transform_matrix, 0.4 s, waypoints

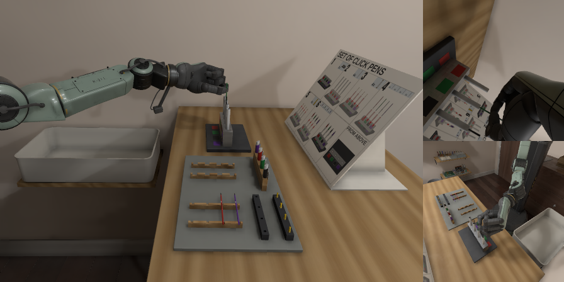R 787 269 975, 86 -49 -15, 50 87 1, 0, tips 22 48 128, 25 63 131, 8 53 80, -13 50 71. Camera 544 -578 1225, 20 88 -43, 98 -21 3
matrix: -0.119 0.499 0.859 0.787 0.085 0.867 -0.492 0.269 -0.989 0.014 -0.145 0.975; gripper: 0.000; thumb: 0.022 0.048 0.128; index: 0.025 0.063 0.131; middle: 0.008 0.053 0.080; ring: -0.013 0.050 0.071

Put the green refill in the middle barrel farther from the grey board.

matrix: -0.119 0.492 0.863 0.787 0.083 0.871 -0.485 0.270 -0.989 0.014 -0.145 0.960; thumb: 0.023 0.050 0.127; index: 0.025 0.060 0.129; middle: 0.008 0.054 0.080
